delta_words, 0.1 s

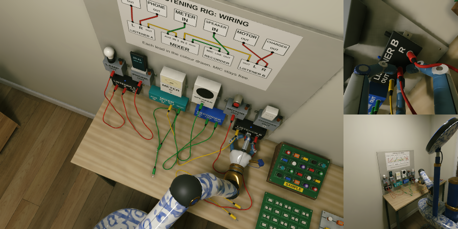R 339 1174 383, 37 7 93, -4 100 -6, 23, tips 0 -19 132, 18 11 133, -16 10 132. Base. Camera 1282, 1 93 38, 100 -1 0

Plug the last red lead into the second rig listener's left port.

R left 1 near 3 tipaway 0 close 1t500500500i498499499m499500500 B500500500
